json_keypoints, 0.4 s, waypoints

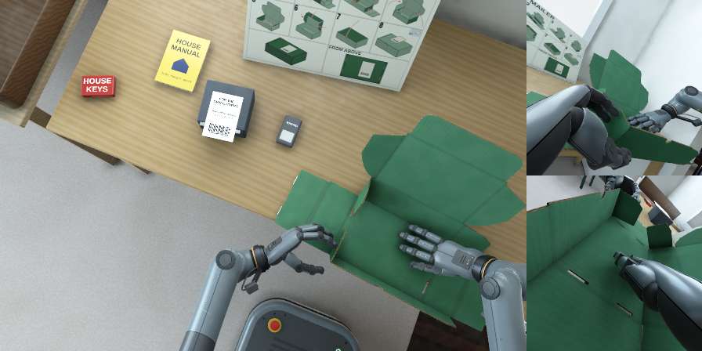R 509 -157 752, 2 -4 -100, 14 99 -4, 29, tips 58 103 74, 33 143 96, 6 155 99, -22 144 96. L 415 113 814, 6 -97 -23, -95 1 -30, 55, tips 17 -11 123, 27 -82 124, 6 -83 124, -16 -83 121. Base. Camera 379 252 1888, 15 6 -99, 37 -93 0
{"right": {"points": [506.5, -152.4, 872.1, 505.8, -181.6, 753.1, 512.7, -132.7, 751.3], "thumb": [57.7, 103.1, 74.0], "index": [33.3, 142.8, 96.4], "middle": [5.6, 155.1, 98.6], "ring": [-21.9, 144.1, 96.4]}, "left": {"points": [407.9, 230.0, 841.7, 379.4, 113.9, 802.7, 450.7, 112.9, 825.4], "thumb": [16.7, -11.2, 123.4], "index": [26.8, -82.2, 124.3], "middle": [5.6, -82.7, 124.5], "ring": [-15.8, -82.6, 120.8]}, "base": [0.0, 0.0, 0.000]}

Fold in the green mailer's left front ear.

{"right": {"points": [507.2, -150.3, 854.1, 502.7, -183.3, 737.6, 507.5, -149.7, 732.9], "thumb": [58.2, 103.2, 73.9], "index": [33.3, 141.2, 98.3], "middle": [5.6, 122.3, 124.1], "ring": [-21.9, 143.9, 96.6]}, "left": {"points": [412.7, 204.5, 842.8, 394.5, 89.1, 806.7, 438.7, 87.2, 820.6], "thumb": [16.7, -25.9, 123.5], "index": [25.4, -66.9, 124.3], "middle": [5.6, -66.5, 124.5], "ring": [-14.4, -66.5, 120.8]}}
